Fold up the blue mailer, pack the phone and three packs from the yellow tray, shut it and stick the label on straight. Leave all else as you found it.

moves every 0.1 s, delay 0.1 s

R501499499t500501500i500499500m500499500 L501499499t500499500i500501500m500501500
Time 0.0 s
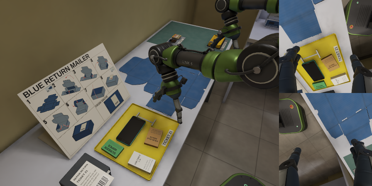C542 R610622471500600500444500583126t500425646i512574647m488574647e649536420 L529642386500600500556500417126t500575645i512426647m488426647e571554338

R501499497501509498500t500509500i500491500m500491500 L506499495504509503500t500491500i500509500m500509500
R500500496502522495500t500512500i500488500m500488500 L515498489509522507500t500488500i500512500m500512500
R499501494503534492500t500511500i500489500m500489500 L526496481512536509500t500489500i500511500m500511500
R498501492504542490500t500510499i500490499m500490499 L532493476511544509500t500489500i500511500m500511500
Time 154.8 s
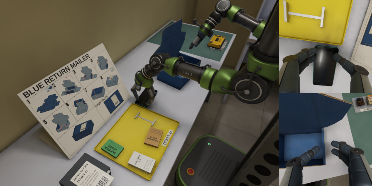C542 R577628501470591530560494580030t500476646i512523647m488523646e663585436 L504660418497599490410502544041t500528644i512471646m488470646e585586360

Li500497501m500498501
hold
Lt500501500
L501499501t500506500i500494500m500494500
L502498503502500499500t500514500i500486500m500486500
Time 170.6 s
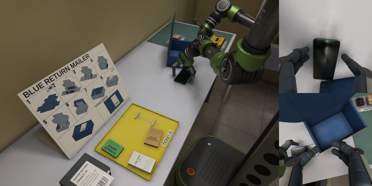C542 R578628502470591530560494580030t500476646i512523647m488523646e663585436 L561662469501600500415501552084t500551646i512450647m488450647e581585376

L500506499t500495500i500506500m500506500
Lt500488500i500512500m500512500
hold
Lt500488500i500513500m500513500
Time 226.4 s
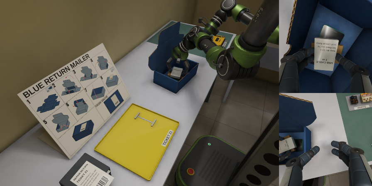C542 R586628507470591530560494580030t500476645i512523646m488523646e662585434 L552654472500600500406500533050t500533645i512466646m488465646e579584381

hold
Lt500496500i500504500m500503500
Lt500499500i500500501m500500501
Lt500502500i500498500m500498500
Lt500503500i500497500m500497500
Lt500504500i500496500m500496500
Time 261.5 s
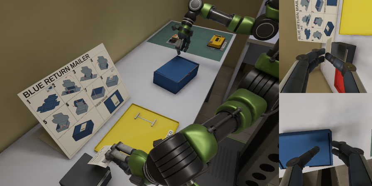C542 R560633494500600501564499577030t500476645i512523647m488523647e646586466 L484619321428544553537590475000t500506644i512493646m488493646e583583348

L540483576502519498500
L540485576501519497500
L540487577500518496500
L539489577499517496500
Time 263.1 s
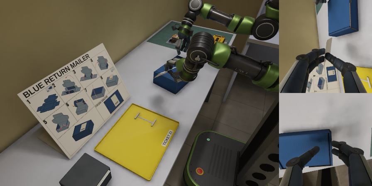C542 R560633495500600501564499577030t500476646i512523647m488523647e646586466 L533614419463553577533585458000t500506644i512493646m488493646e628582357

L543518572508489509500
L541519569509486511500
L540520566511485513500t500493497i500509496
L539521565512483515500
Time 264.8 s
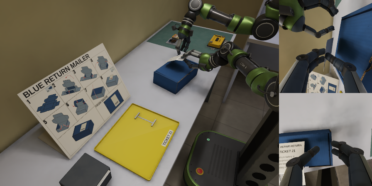C542 R560633495500600501564499577030t500476645i512523647m488523647e646586466 L558628464425517564513598488000t500506644i512493646m488493646e604584346

hold
hold
hold
L500508498500501500500
L500516497500502500500
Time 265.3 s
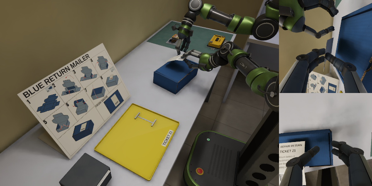C542 R560633494500600501564499577030t500476645i512523647m488523647e646586466 L558628464425517564513598488000t500506644i512493646m488493646e604584346

L500523496498502497500
R499500497 L501523496495502494500
R491502486499501500500 L502521496490501489500
R482505473 L503519496487500485500
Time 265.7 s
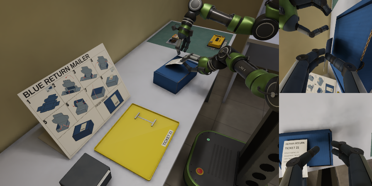C542 R559633494500600501564499577030t500476645i512523647m488523647e646586466 L558633463427520565515598486000t500506644i512493646m488493646e605584346

R475507462 L504516496484500483500
R472509457499501501500 L505513496484500483500
R472515458 L504508497488501487500
R475521463
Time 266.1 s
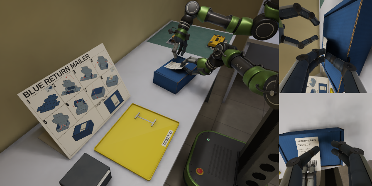C542 R553635485501600500565499576030t500476645i512523647m488523647e644586466 L559640462432542561531591472000t500506644i512493646m488493646e605585350

R482526473
R490525484
R496517493
R500511497
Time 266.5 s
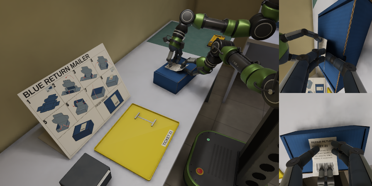C542 R546642475500600500565500576029t500477645i512523647m488523647e641585466 L560641462436550558537587466000t500506645i512493646m488494646e605585351

L501500500
hold
Rt500498501
Rm500498501
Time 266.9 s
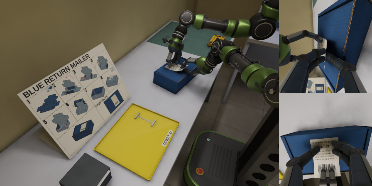C542 R546643475500600501566500576030t500477645i512524646m488525646e640585466 L560641462436550558536587466000t500507645i512493646m488494646e605585352

Rt500501500i500498500m500498500 Lt500496499i500505498m500504499
Rt500505499i500496499m500495499 Lt500499500i500501500m500501500
Rt500506498i500494499m500494499 Lt500502500i500498500m500498500
Rt500507498i500493499m500493499 Lt500503500i500497500m500497500
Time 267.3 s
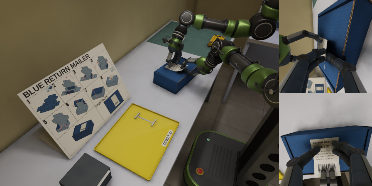C542 R545643474500600501565500576030t500478645i512525646m488525646e640585466 L560641462436550558537587466000t500507645i512493647m488493647e605585352

Lt500504500i500496500m500496500
Lt500507500i500493500m500493500
Rt500499501i500497501 Lt500507499
Rt500497501i500498501m500498501 Lt500507499
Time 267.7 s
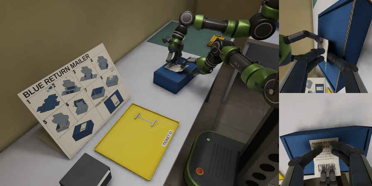C542 R546643475500600501566500575020t500484643i512522644m488522645e640585466 L560641462436549558536587467006t500512646i512489647m488489647e605585352

Rt500495501i500499501m500499501
Ri500500501m500500501 Lt500505501m500499500
Rt500495502 L499500499498499498500t500508501i500496500m500496500
Rt500495502i500501502 L496497502495498494500t500509501
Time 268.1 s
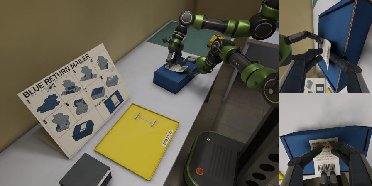C542 R546643475500600501566500576022t500483643i512521645m488521645e640585466 L560641462436549558537587467014t500516644i512485647m488486647e605585352

Rt500497501i500500501m500499501 L495494503492498491500t500512501i500493500m500493500
L496493502490498489500t500511501i500495500
Rt500497501m500500501 L500494499491499490500t500512500i500493500m500493500
L504495495492500491500
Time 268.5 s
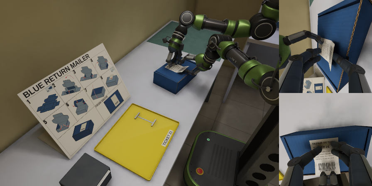C542 R545643475500600500566500575022t500482643i512522645m488522645e640585466 L559639463439558554544582462029t500525645i512479647m488480647e605586356

L508495492t500510499i500494500m500494500
Rm500499501 L511494488496500496500
L512495488
Ri500501502m500501501 Lt500503500
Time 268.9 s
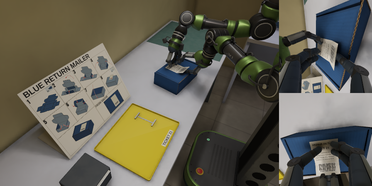C542 R545643474500600500566500576021t500482643i512520644m488520645e641585466 L560638462443565550549576457043t500533645i512473647m488473647e604586359

Rt500496502i500502502
Ri500503502m500503502 Lt500500499
Rm500504502 L504498497t500498499
Rt500495502i500504502 Lt500496500
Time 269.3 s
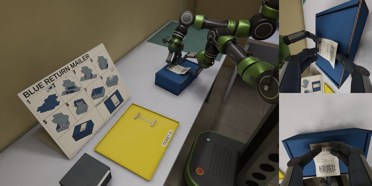C542 R545643474499600500565501576020t500482643i512519644m488519645e641585466 L562637460443566549550575456046t500535645i512472647m488472647e605586357

Lt500495501
hold
L499501501t500497500
L498502500
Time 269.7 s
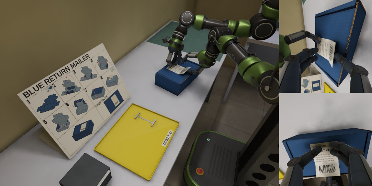C542 R545643474499600500565501576020t500482643i512519644m488519645e641585466 L562637460444567549550574456042t500531646i512472647m488472647e605586357

hold
hold
hold
L502500498
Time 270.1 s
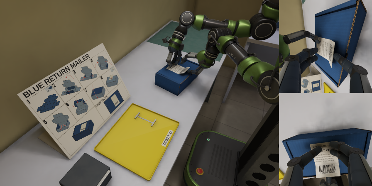C542 R545643474499600500565501576020t500482643i512519644m488519645e641585466 L562637460444567549550574456040t500529645i512472647m488472647e605586357

L505500496
L508500494
L510499492
hold
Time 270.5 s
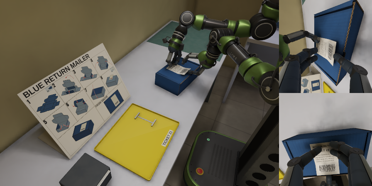C542 R545643474499600500565501576020t500482643i512519644m488519645e641585466 L563637458444567549550574456040t500529645i512472647m488472647e605586356

hold
L501500499
hold
hold
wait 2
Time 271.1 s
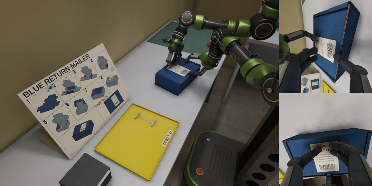C542 R545643474499600500565501576020t500482643i512519644m488519645e641585466 L565637457444567549550574456040t500529645i512472647m488472647e605585354

L501500500
hold
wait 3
L509493486
R503507501 L517485472500499500500
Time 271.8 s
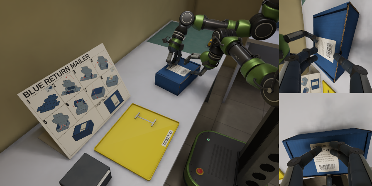C542 R545643474499600500565501576020t500482643i512519644m488519645e641585466 L565637457444567549550574456040t500529645i512472647m488472647e605585354

R508500496 L520479457
R514492490500499499500 L515476449501498500500
R523490481 L511477445
R528489475500498500500 L509478446500497500500
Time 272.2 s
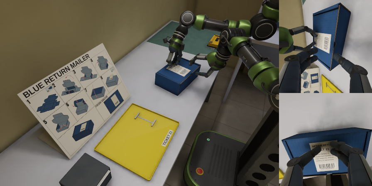C542 R547643473500600499565501576025t500479645i512520645m488521646e642586465 L570632446443567548551574457040t500529645i512472647m488472647e606584342

R531494472500498500500t500498500 L508483460
R529500474500498500500 L505490477
R520509481
R512514490500499500500
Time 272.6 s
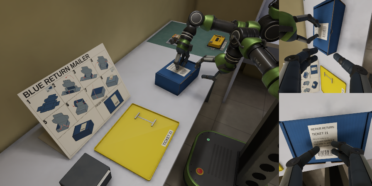C542 R555640465500600500564500577029t500476645i512522646m488522647e652586463 L573626432442567547552574458040t500529645i512472647m488472647e608579329

R505513496 L500500500500500500500
hold
hold
Rt500500501i500501501
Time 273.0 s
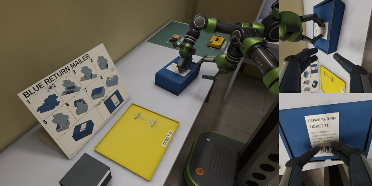C542 R558643463499600500563500578030t500476645i512523646m488523646e655586462 L573626432442567547552574458040t500529645i512472647m488472647e608579328

Rm500501500
hold
R503495501t500489500i500511501m500511500
R505477502t500486500i500513501m500512500
R510462508t500485500i500515501m500509500
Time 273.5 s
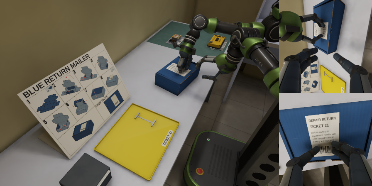C542 R558643462499600500563500578032t500475645i512524646m488525646e655586462 L573626432442567547552574458040t500529645i512472647m488472647e608579328

R518454516t500496500i500505500m500503500 L501500500
R527455524t500501500i500500499
R533457528t500503500i500497499
R535459530
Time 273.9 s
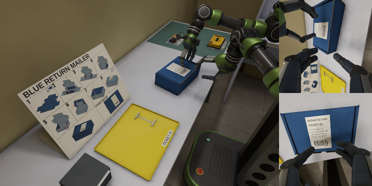C542 R562631466499600500563501578054t500464646i512535647m488533647e658586462 L573626432442567547552574458040t500529645i512472647m488472647e608579328

R535460531
R529467526
R519478516
hold
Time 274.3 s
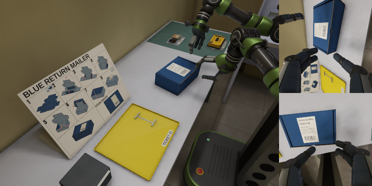C542 R573618476499600499563501578051t500465646i512534646m488533647e662586459 L573626432442567547552574458040t500529645i512472647m488472647e608579328

hold
hold
hold
hold
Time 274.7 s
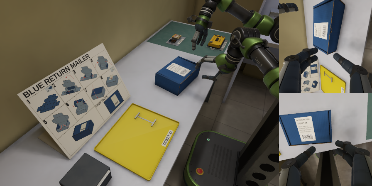C542 R575616478500600500563501578051t500465646i512533646m488533647e662585458 L573626432442567547552574458040t500529645i512472647m488472647e608579328

hold
hold
hold
hold
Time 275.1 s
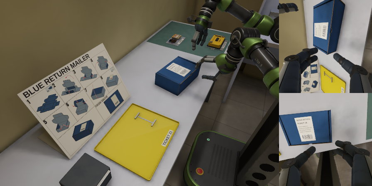C542 R575616478500600500563500578051t500465646i512533646m488533647e662585459 L573626432442567547552574458040t500529645i512472647m488472647e608579328

hold
hold
hold
hold
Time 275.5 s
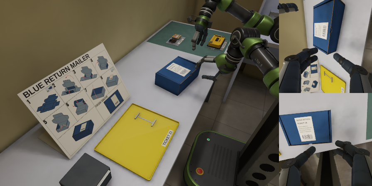C542 R575616478500600500563500578051t500465646i512533646m488533647e662585459 L573626432442567547552574458040t500529645i512472647m488472647e608579328

done
